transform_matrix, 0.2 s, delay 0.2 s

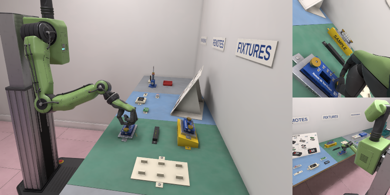R 542 -296 50, 13 -27 -95, 99 -3 14, 0, tips 18 38 106, 19 52 108, 7 43 71, -10 40 63. Base. Camera 646 -1129 475, -3 95 -31, 100 4 4
matrix: 0.066 0.990 0.126 0.542 0.961 -0.029 -0.275 -0.296 -0.268 0.139 -0.953 0.050; gripper: 0.000; thumb: 0.018 0.038 0.106; index: 0.019 0.052 0.108; middle: 0.007 0.043 0.071; ring: -0.010 0.040 0.063
base: 0.000 0.000 0.000

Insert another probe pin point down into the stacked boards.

matrix: 0.057 0.990 0.128 0.542 0.962 -0.021 -0.273 -0.295 -0.268 0.138 -0.953 0.049; thumb: 0.018 0.039 0.105; index: 0.019 0.051 0.107; ring: -0.010 0.040 0.064
